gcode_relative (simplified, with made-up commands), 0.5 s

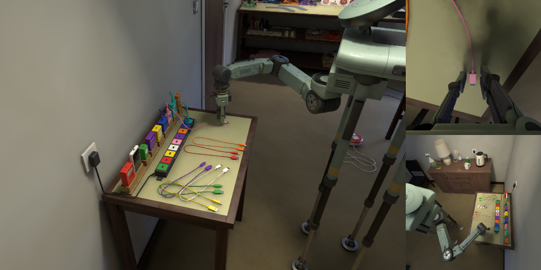R 678 47 36, -3 -2 -100, 53 -85 0, 29. Base. Camera 200 1275 872, 35 -73 -58, -90 -43 0

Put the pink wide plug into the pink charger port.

G91 G1 X-1.0 Y-0.7 Z-17.7 A0.0 B0.0 C-0.4 S0.0
